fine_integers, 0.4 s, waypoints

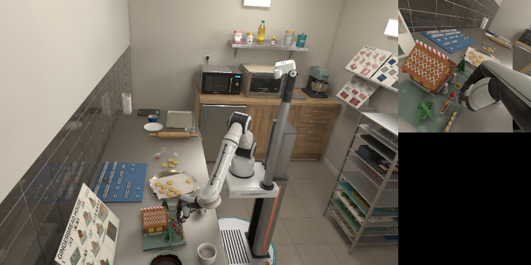R 482 376 55, 27 6 -96, 27 -96 2, 2, tips 22 49 177, 23 81 179, 9 64 89, -14 61 80, -31 59 73. Base. Camera 558 1388 1100, -12 -88 -46, -99 11 6
48207,37553,5530,-30625,-4186,-4296,191,2153,4928,17701,2324,8095,17881,923,6403,8903,-1447,6106,7973,-3103,5894,7261,0,0,0

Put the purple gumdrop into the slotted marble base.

48002,38462,4887,-30444,-4413,-4253,0,2253,5679,17501,2325,7496,17681,915,6348,8940,-1468,6153,7908,-3026,5868,7324,-3,19,1
